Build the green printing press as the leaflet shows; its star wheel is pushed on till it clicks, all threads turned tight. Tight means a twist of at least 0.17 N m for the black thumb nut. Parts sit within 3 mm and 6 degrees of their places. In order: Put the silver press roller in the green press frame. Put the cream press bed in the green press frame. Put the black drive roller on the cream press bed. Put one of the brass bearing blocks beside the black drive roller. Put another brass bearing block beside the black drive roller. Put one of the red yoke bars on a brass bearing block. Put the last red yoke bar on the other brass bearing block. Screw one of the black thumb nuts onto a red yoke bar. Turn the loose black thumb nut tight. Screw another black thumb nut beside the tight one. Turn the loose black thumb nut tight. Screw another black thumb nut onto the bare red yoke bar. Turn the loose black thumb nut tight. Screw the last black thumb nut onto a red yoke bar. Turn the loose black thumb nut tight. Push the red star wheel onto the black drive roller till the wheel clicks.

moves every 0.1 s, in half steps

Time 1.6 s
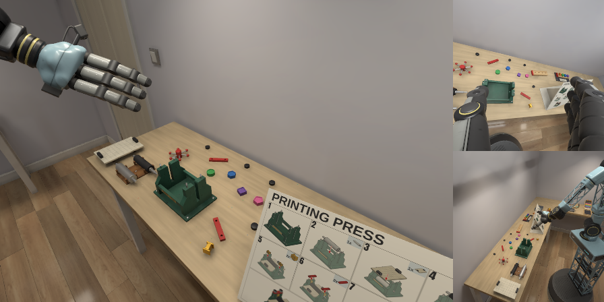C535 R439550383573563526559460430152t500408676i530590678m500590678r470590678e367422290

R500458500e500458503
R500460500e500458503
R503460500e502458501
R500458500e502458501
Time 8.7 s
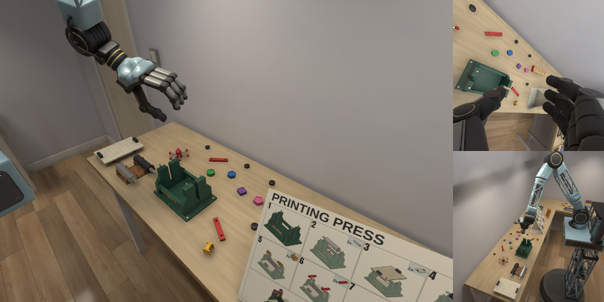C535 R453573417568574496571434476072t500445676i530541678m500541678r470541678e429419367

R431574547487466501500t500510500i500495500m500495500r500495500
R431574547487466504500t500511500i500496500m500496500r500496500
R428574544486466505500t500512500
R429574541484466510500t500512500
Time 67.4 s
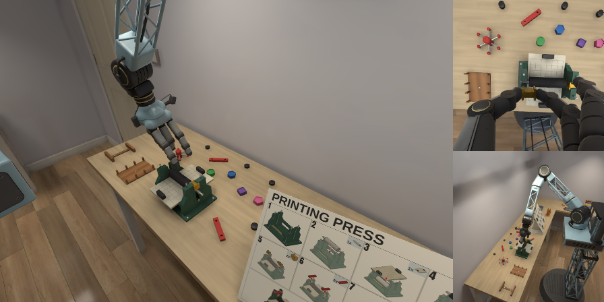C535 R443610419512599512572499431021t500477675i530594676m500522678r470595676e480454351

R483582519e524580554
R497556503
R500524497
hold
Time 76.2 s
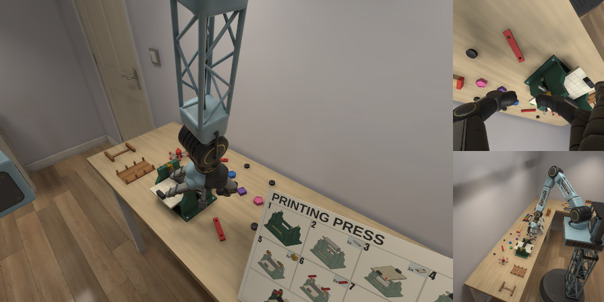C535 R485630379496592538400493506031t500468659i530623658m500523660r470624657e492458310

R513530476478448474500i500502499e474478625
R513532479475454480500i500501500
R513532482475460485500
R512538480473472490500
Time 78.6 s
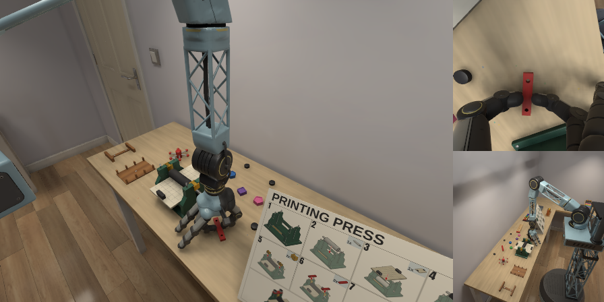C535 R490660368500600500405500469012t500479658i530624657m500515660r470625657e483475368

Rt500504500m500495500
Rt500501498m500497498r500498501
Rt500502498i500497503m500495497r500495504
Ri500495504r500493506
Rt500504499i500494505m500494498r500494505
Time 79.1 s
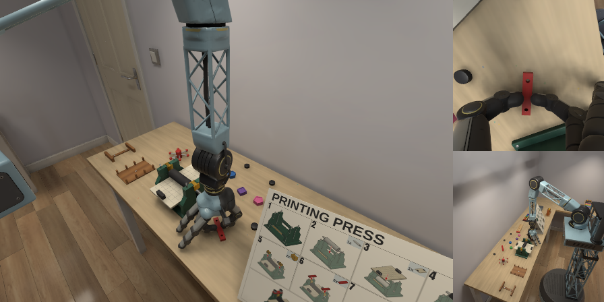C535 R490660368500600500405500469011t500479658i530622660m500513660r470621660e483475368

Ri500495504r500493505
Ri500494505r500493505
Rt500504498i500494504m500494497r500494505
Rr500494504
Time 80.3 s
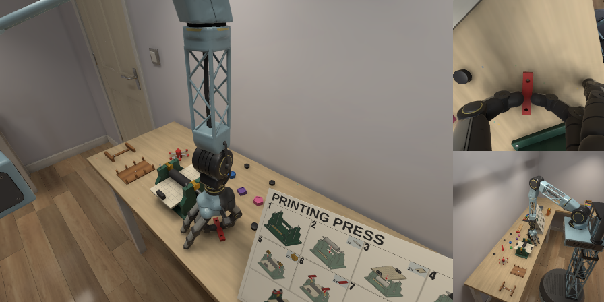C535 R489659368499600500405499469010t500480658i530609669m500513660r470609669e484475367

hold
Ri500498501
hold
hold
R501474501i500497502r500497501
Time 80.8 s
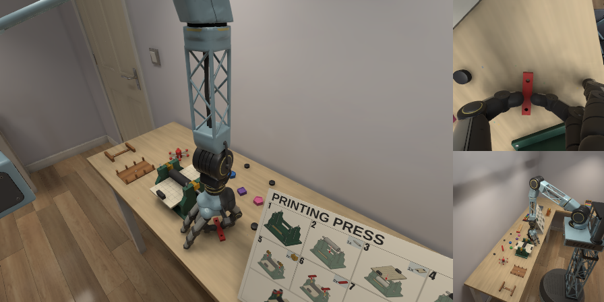C535 R489659368499600500405499469010t500480658i530608669m500513660r470609669e484475367

R501442501
R497414503501506499500t500505498i500497502m500493496r500498501
R494400506500514500500t500505497m500492495r500498501
R491392511500528500500t500506497i500498501m500491495r500497502
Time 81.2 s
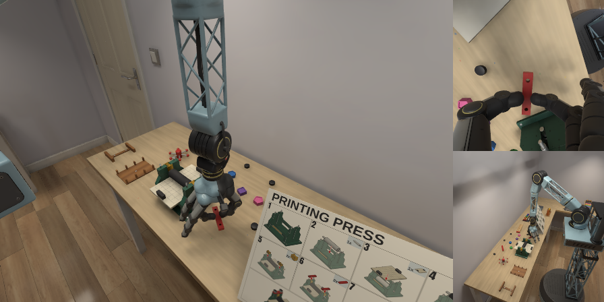C535 R489643369500600500403500474010t500480658i530605672m500513660r470605671e478459362

R487394518500540500500t500507497i500497501m500490495r500495503
R481396524500550500500i500496502m500489494r500494503
R477400531499554501500i500495502r500494503e428414494
R468408545499554501500t500507496i500494503r500495502e419424508
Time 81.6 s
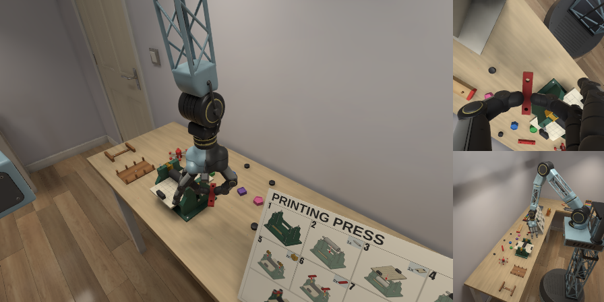C535 R486621374501600500400501508010t500480659i530601673m500513660r470599674e465439357

R458420557499554501500e416438520
R449446568500554500500e419458540
R445474575500554500500i500497501r500499501e428482558
R451522570500552500500e458518574
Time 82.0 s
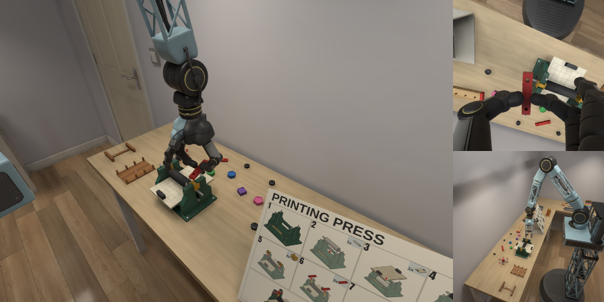C535 R475609387501600500412501547010t500480659i530596676m500513660r470596676e448429365

R461560554499546501500e490550579
R480576531500532500500e517562564
R491568511501520501500e528556540
R497540500e524534516
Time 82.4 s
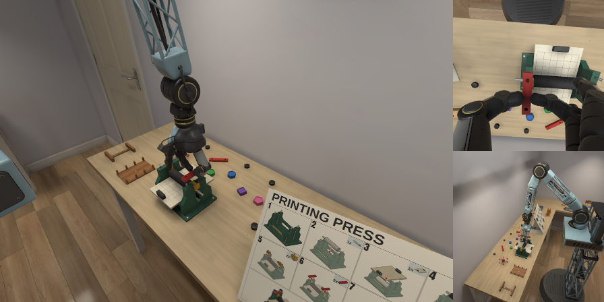C535 R470622395500600499427500569010t500480659i530594676m500513660r470595676e449440379

Re511512503
R500500500501500499500
hold
hold
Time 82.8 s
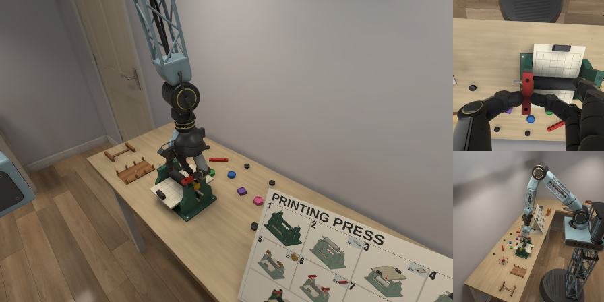C535 R469624395500600500428500570010t500480659i530594676m500513660r470595676e450442380

hold
R497498500497498497500
R497500500494498494500
R497504503
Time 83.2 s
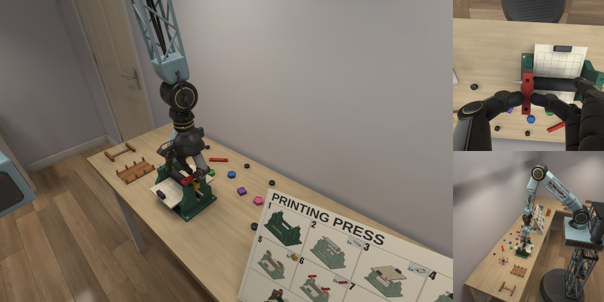C535 R469624395503600498427503569010t500480659i530594676m500513660r470595676e446442383

R499508501
R501510499
R500510497
R497510500
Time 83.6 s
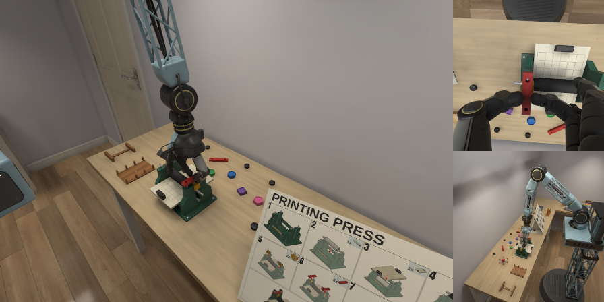C535 R469626395503600498428504569010t500480659i530594676m500513660r470595676e446444384

R500510500
R501508499
R500508500
R500508500
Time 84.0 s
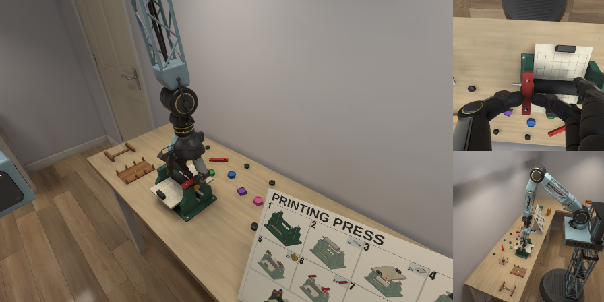C535 R469628395503600498428504569010t500480659i530594676m500513660r470595676e448445385

R500508500
R500506500
R500504500t500506497m500492496
Rt500502499m500497499
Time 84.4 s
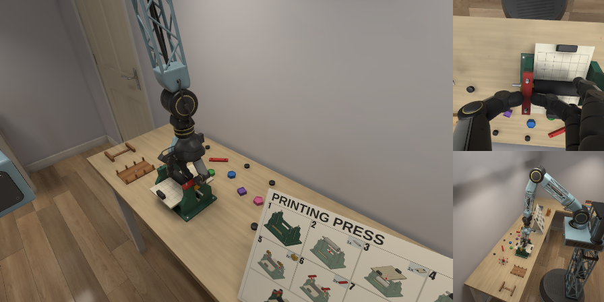C535 R469629395503600498428504569010t500480659i530594676m500513660r470595676e448447386

Rt500499500m500501500
hold
R500500500t500498500
Rt500497500i500509496m500505500r500508496
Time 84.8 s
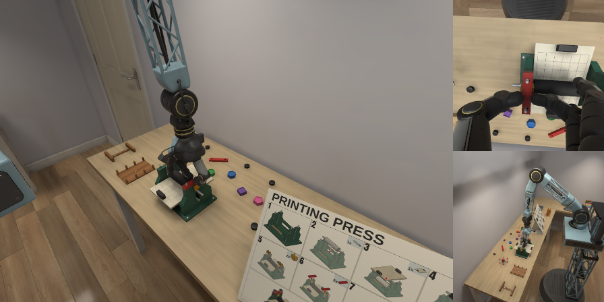C535 R469630395503600498428504569012t500479659i530594676m500514660r470595676e448447386

Rt500495500i500519490m500508500r500517491
Rt500493500i500520489m500510500r500519489
Rt500495499i500517488m500508500r500516489
Rt500498499i500513490r500511492
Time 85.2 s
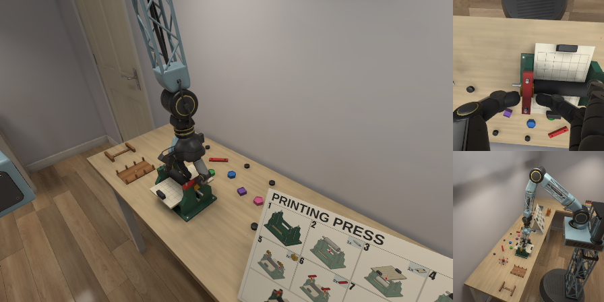C535 R469630395503600498428504569028t500473658i530616664m500524660r470616664e448447386

Rr500510492
Ri500506495r500507494
hold
hold
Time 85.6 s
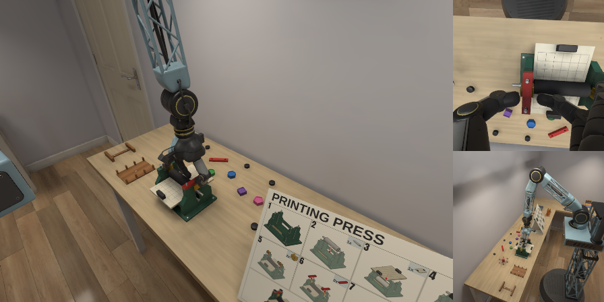C535 R469630395503600498428504569029t500473658i530624657m500525661r470622660e448447386

Rr500503497
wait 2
R500468503500502500500r500504496
R504442513500506500500t500499500
R513454548501516499500
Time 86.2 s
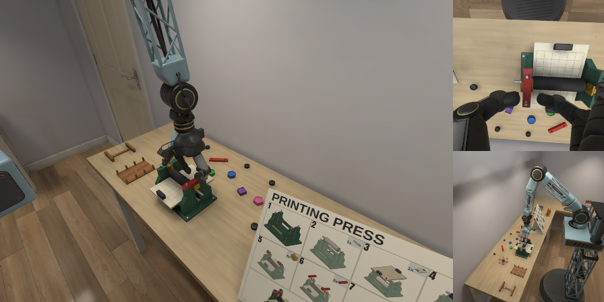C535 R469623396503600498429504570029t500473658i530624657m500525661r470622659e445442384

R522490587501526501500r500504496
R529518608501534501500r500503497
R529530608500536500500
R526536602501538499500
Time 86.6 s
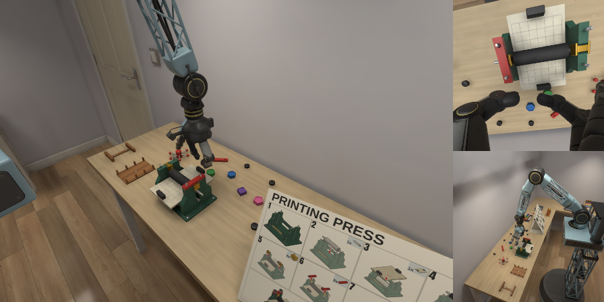C535 R475625416502600498447503585030t500472658i530624657m500525660r470621660e439448394

R526540602503538500500
R526544599503538500500
R527544597503538500500
R525548595503538500500r500503497
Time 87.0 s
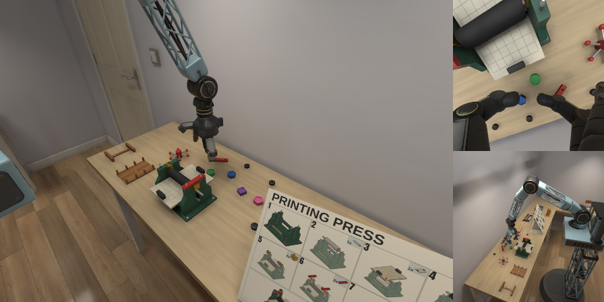C535 R480634438500600498473502596030t500472658i530624657m500525660r470621660e435463406

R527552597503538500500
R527556597504536499500
R527556591504532499500r500503497e484596544
R521556574503528500500e487590535
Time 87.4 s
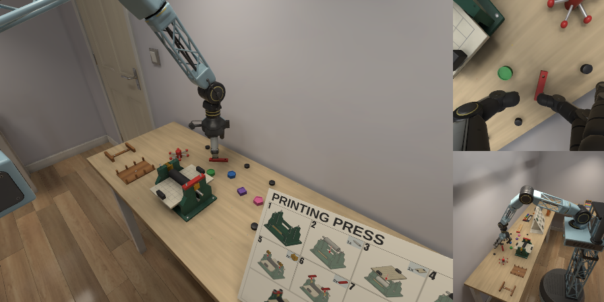C535 R486645458500600499500501600030t500472658i530624657m500525661r470620661e431483417

R513554554501520499500e498578524
R508534528501512499500r500503497e506542509
Re504512501
R504498499r500504497
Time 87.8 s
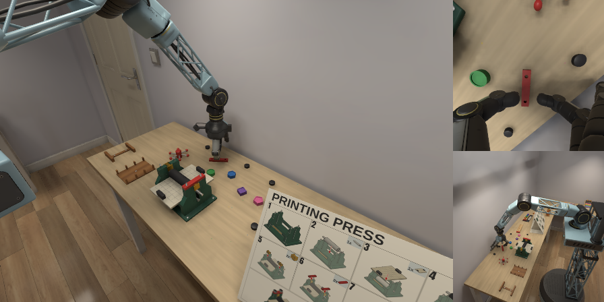C535 R487653466500600499510501600030t500472658i530624657m500525661r470617664e431494420

Rr500506495
Rr500507494
hold
R503506497r500507493
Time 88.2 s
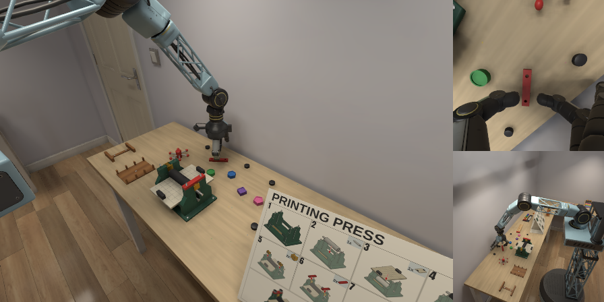C535 R487653466500600499510501600030t500472658i530624657m500525661r470618663e431494420

R503518494r500508493
R503528494501502499500r500508492
R503532497r500509492
R503526500t500504500m500496499r500506494
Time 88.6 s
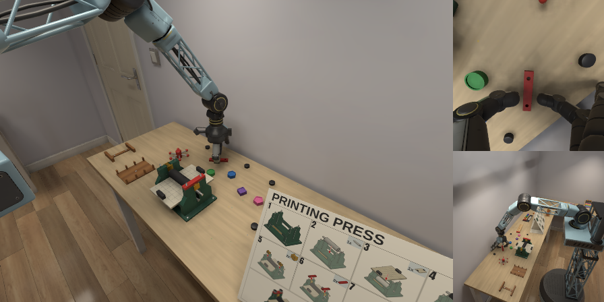C535 R487658465500600501510499600030t500472658i530624657m500525661r470621661e433497420

R503518500t500505500m500494499r500504496
Rm500495500
R503504500t500504500m500495500
Rm500495500
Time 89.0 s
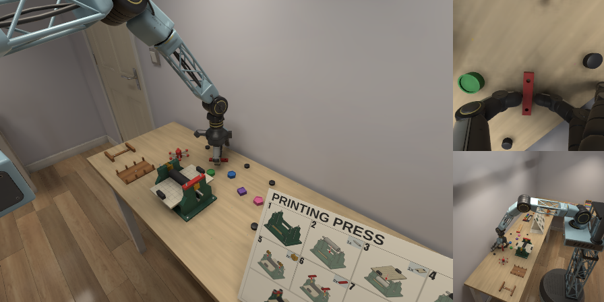C535 R487660465501600501510499600020t500477658i530624657m500520660r470620661e433499420

Rt500503500m500495500
Rt500503500m500495500
Rt500504500m500495500
Rt500500499m500499499
Rt500502498i500498502m500496497r500504497
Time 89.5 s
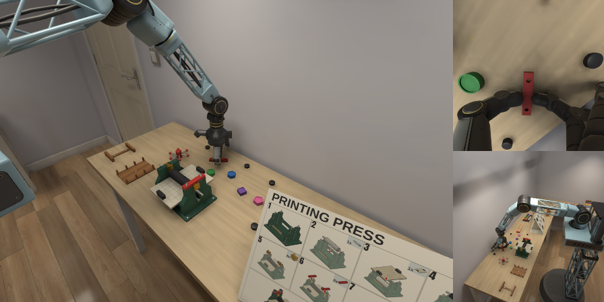C535 R488660465500600500510500599012t500479658i530624657m500515661r470619662e433499420

Ri500493505r500501499
Rt500503499i500493506m500495498r500499500
Ri500493506r500498502
Ri500494505r500494504
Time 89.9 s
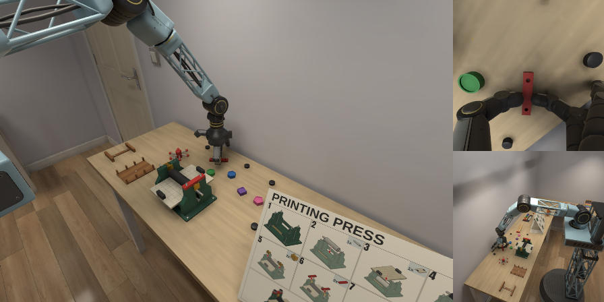C535 R488660465500600500510500599011t500480657i530618663m500514659r470619662e433499420

Ri500495503r500493505
Ri500499501r500495503
Ri500498501r500497502
hold
Ri500499500r500498502
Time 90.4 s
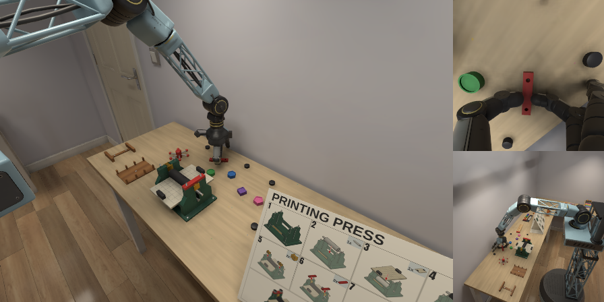C535 R488660465500600500511500599011t500480658i530613666m500514659r470612667e433499420

Ri500497502
hold
hold
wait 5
R499474499499496501500
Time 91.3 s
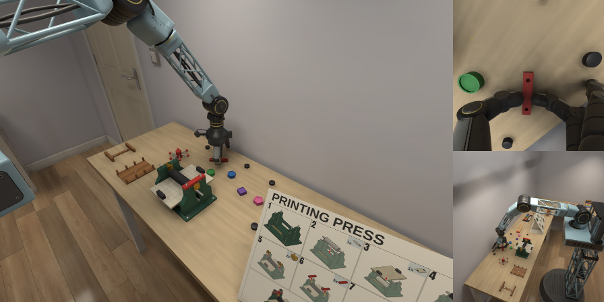C535 R488660465500600501510499599011t500480658i530612667m500514660r470612668e433499420

R496444496499490501500
R490416490500482500500t500504498m500495498e483424488
R481406483500476500500i500497502m500494498r500499501
R471406475499472501500t500505498i500496503m500493497r500497501
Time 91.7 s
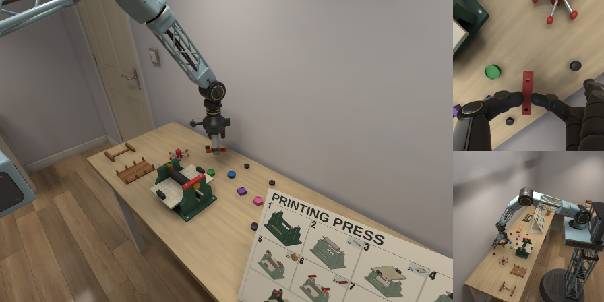C535 R485642462500600501496499600010t500480658i530609669m500514660r470611668e431484417

R461412463497468500500t500506497i500495503m500492496r500497502
R450424454497466500500i500496502m500491496r500497502
R442432448499466501500t500507497i500496502m500490495r500494504
R436444442499466501500i500495503r500495503
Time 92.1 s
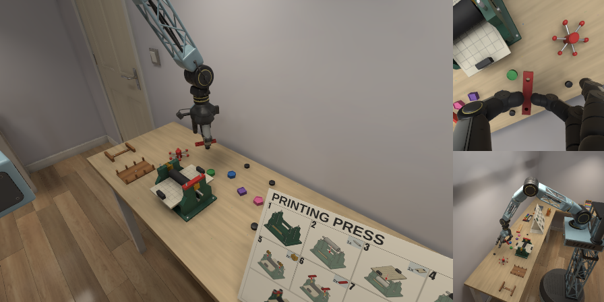C535 R474626452500600501471499596010t500480658i530604672m500514660r470605672e427463410

R435452438499466501500i500493503r500496502e477424464
R428462436499464501500t500507496i500494503r500497501
R425470434497466500500i500496502r500497502
R425478431497466500500i500497502r500496502
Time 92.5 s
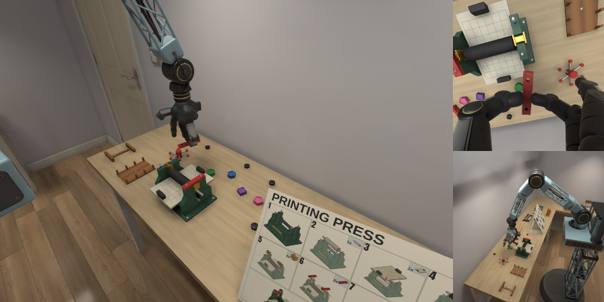C535 R459619438501600501448500585010t500480658i530597675m500514660r470601674e423447402

R425484431499468501500
R423494432499470501500
R429508435499472501500i500499500r500498501
R450528454499480501500
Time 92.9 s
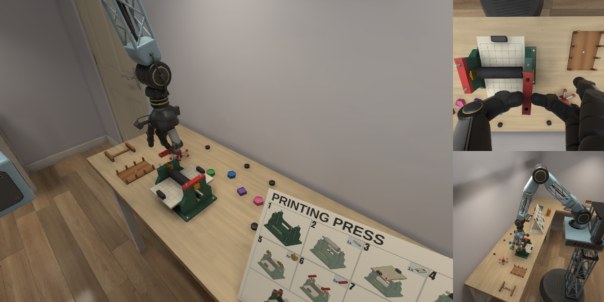C535 R443619424500600501430500572010t500480658i530595676m500514660r470598675e421439396

R474544475499488501500
R492534491t500506497i500499500m500491496r500498500
Rt500504498m500494497r500499500
Rt500505497m500493496r500498500
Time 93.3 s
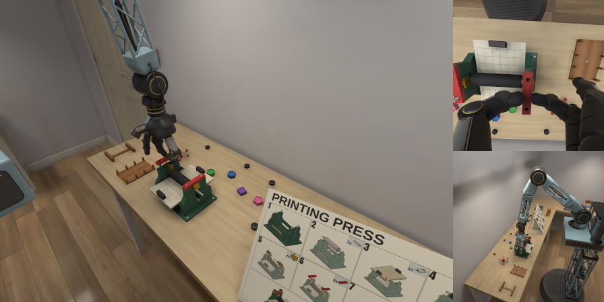C535 R441624423500600500428500569010t500480658i530594676m500514661r470596676e423443398

Rt500504498i500503499m500495497r500501499
R500500500i500505498r500504498
Ri500506497r500506498
R499500499i500505497r500505498
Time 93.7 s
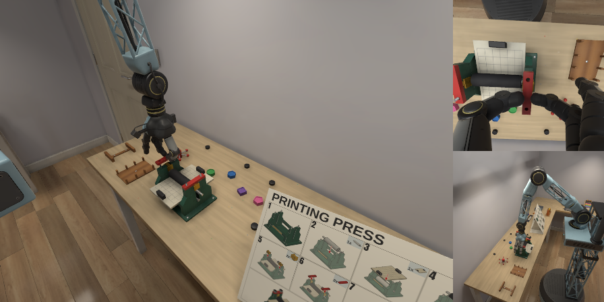C535 R441624422500600500428500569010t500480658i530599674m500514661r470600674e424443398

R500504500499498501500
R499506501496498501500
R499508501
R499508499i500501500r500501499
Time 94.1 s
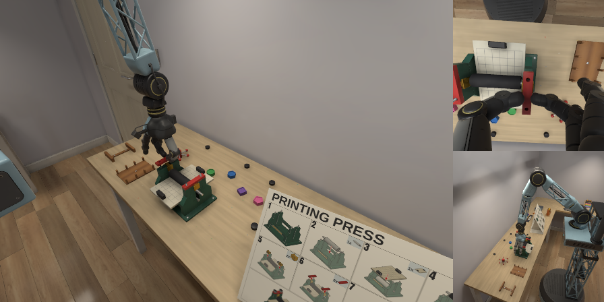C535 R441625423499600498427501569010t500480658i530601673m500514661r470601673e423444399

R501510499
R503510500
R500510500
R499508501
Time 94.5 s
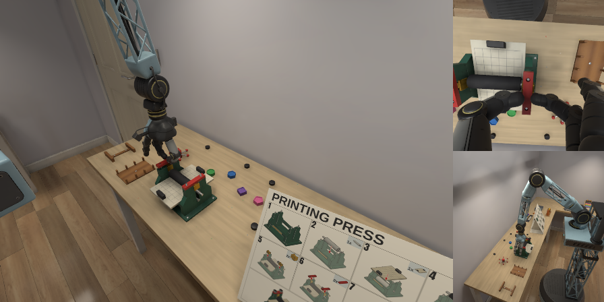C535 R441628423499600498427501569010t500480658i530602673m500514661r470602672e424446400

R500508500
R500508500
R500510500
R500508500
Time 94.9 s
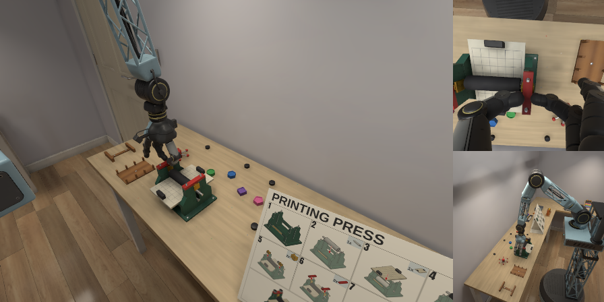C535 R441630423499600498427501569010t500480658i530602673m500514661r470602672e425448401

hold
R501500499t500502499m500497499
Rt500500501m500499500
R500502500t500499500m500501500
hold
Rt500498500m500502500
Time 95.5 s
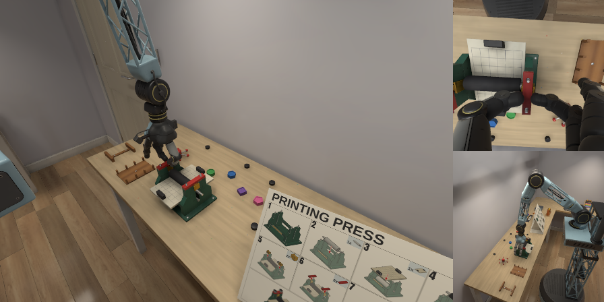C535 R441630423499600498427501569011t500480658i530602673m500514661r470602672e425448401

Rt500498500m500502500
Rt500494500i500501499m500506500r500501499
Rt500492500i500512493m500509500r500512493
Rt500494500i500516490m500509500r500517489
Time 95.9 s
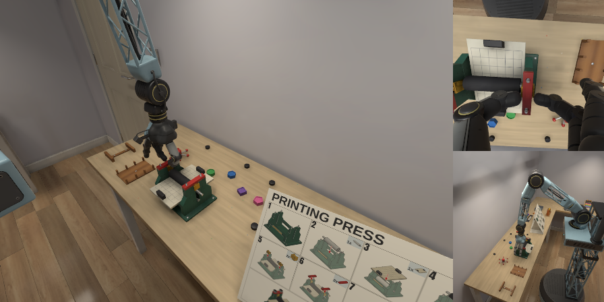C535 R441630423499600498427501569024t500474659i530609669m500521661r470608669e425449402

Rt500498499i500516489r500517489
Ri500511491r500511492
Ri500507494r500506495
Ri500505496r500503497
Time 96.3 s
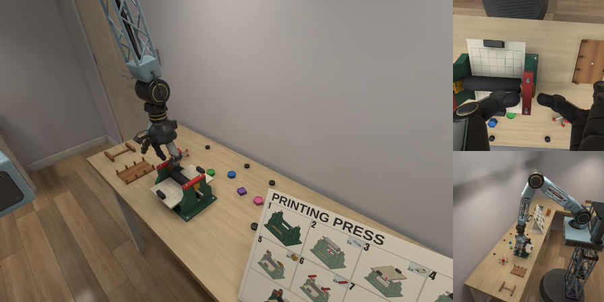C535 R441630423499600498427501569029t500473657i530622659m500525661r470621660e425449401

Rr500504496
Ri500501499
hold
hold
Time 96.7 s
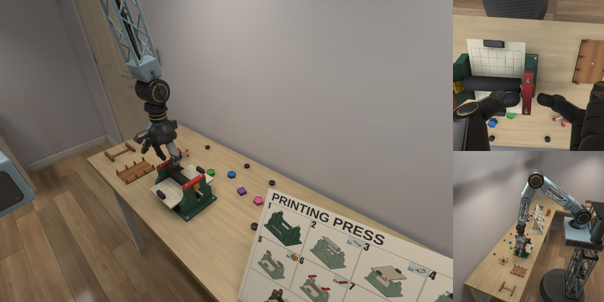C535 R441630423499600498427501569029t500473657i530623659m500525661r470621660e425449401

R500470500i500503497
R503440497t500498500m500501499e477450470
R521424485t500497500m500503499e485438453
R543426470e502442445
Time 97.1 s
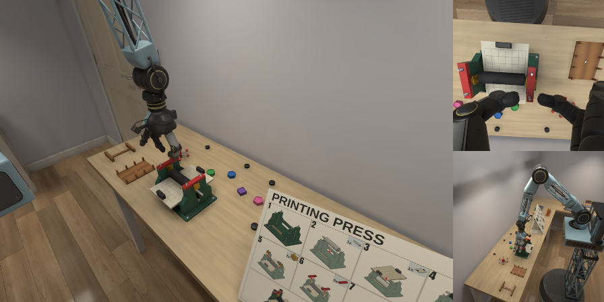C535 R444618421500600499427501569032t500471657i530622659m500527660r470621660e422440396

R566442456m500502500e525454442
R579462446e543470447
R585482441500502500500e557486453
R587490441e560494456
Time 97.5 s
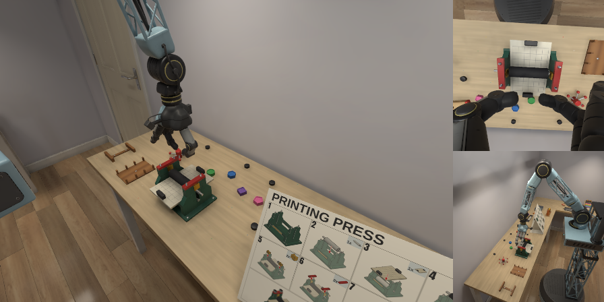C535 R460611409499600499428500569034t500470657i530622659m500528660r470621660e431433384

R587498441500500500500e563500459
R587504441e564508460
R587512441e566514462
R586516442e566518462
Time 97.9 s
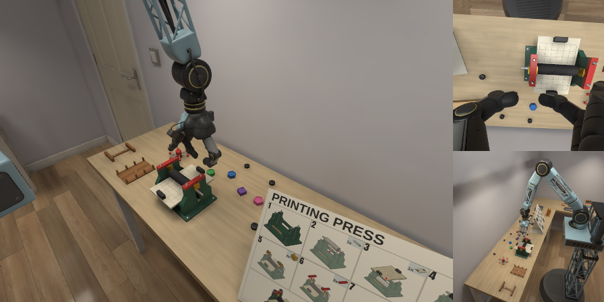C535 R479612397499600499427500569034t500470657i530622659m500528660r470621660e445434375

R586522442e567522463
R583528442e566528464
R583534445501500499500e567534466
R580540445
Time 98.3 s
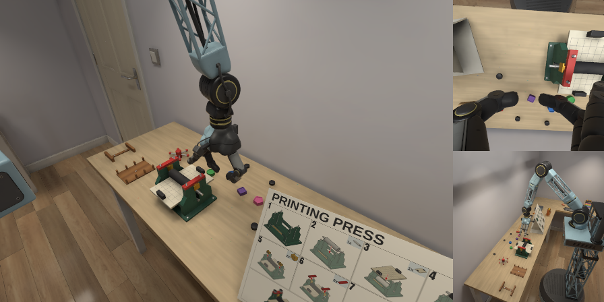C535 R497618385499600500427500569034t500470657i530622659m500528660r470621660e460440367

R577548448
R573556449
R567566455
R560574459
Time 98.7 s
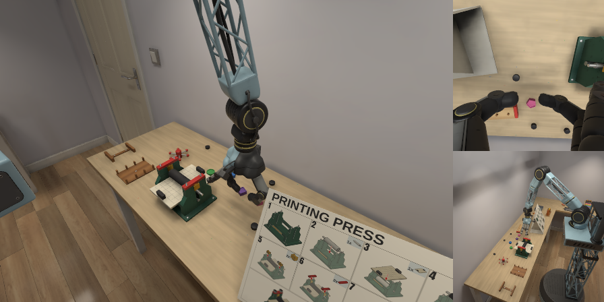C535 R513631374499600499427500569034t500470657i530622659m500528660r470621660e475451360

R547584466
R537588472
R523582483
R511568492
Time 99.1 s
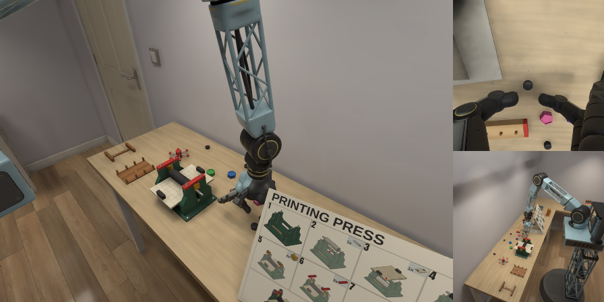C535 R520649369499600499427500569034t500470657i530622659m500528660r470621660e486468357

R503540497
hold
R499498501501500499500
hold
